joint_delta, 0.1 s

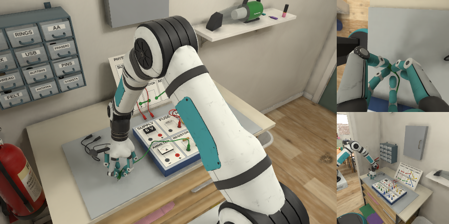R joints -6 46 101 19 45 37, 544 108 51, -20 21 -96, 66 -70 -29, 36, tips 0 -27 132, 6 -1 138, 15 21 133, -15 21 133, -16 -1 143. Torso joints 729. Base. Camera -35 255 811, 66 -41 -63, -52 -85 1

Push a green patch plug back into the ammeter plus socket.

R488530479494496480499t500500500i488502491m500500500r499501500l510499495 B500500500
